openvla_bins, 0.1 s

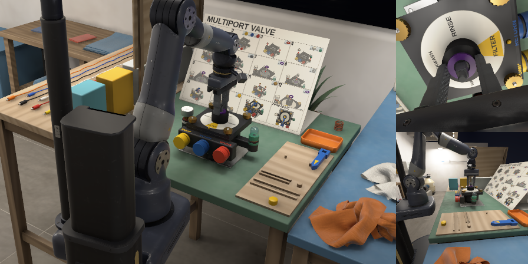R 74 -77 1659, -4 88 48, -55 38 -75, 37. Base. Camera 870, 4 -88 -48

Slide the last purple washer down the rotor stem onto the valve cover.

128 128 128 128 128 128 109 128 128 128
